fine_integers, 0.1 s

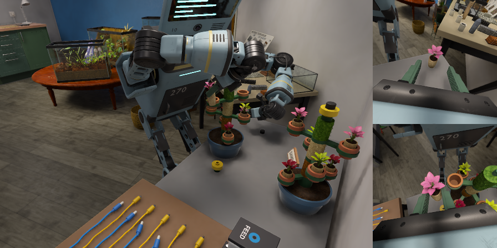R 422 -103 1053, -67 -13 -73, -18 98 -1, 29. L 291 309 786, -85 24 -47, 27 96 0, 63. Base. Camera 1002 -637 1373, -71 50 -50, 59 81 -2
42165,-10293,105259,2114,-23773,946,2885,29135,30879,78555,-2835,-20421,-1763,6268,0,0,0

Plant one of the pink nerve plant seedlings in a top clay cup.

40466,-8699,106112,364,-23295,190,2872,29152,30869,78582,-2834,-20424,-1765,6268,-2,2,0
